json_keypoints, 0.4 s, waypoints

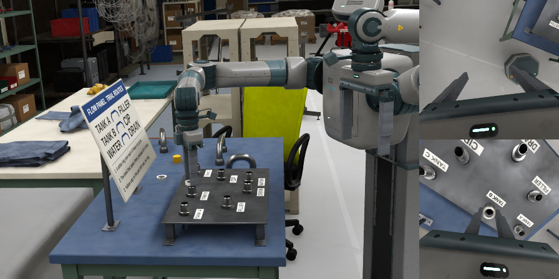R 651 -34 115, 0 0 -100, 0 100 0, 36. L 422 531 349, 0 0 -100, 0 -100 0, 128. Base. Camera 1170 1548 725, -33 -90 -28, -93 36 -5
{"right": {"points": [651.1, -34.2, 234.8, 650.8, -62.6, 114.9, 650.9, -6.3, 114.7]}, "left": {"points": [422.2, 531.0, 469.5, 422.2, 456.8, 349.6, 422.0, 604.8, 349.3]}, "base": [0.0, 0.0, 0.000]}

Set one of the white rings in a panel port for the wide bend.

{"right": {"points": [651.4, -34.4, 209.6, 650.9, -59.6, 89.7, 651.0, -9.3, 89.6]}, "left": {"points": [422.3, 530.7, 469.4, 422.3, 456.6, 349.5, 422.1, 604.6, 349.4]}, "base": [0.0, 0.1, 0.000]}
